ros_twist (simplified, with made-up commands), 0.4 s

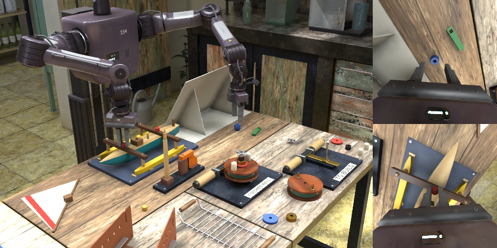R 393 -223 899, 0 0 -100, -87 -50 0, 16. L 538 303 868, 0 0 -100, 87 -49 0, 50. Base. Camera 1602 -1200 1677, -61 67 -42, 75 66 -3

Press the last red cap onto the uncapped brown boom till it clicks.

right_twist: {linear: {x: -0.003, y: 0.001, z: -0.022}, angular: {x: 0.00, y: 0.00, z: 0.02}}
right_gripper: {position: 0.000}
left_twist: {linear: {x: -0.001, y: 0.000, z: 0.001}, angular: {x: 0.00, y: 0.00, z: 0.00}}
left_gripper: {position: 0.050}
cmd_vel: {linear: {x: 0.000, y: 0.000}, angular: {z: 0.000}}
